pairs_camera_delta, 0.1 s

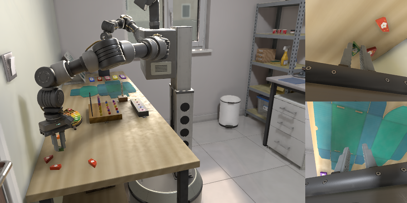R -348 -298 1806, 3 94 33, -75 24 -62, 29. L -375 183 920, 2 94 33, -67 26 -70, 18. Base. Camera 515, -3 -94 -33

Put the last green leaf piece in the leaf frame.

R: position x=+0 y=+0 z=+1 | L: position x=-9 y=-37 z=+44 rotation rx=+0.2 ry=+12.2 rz=+3.8 grip=-18 | base forward=+0 left=+0 turn_left=+0.0
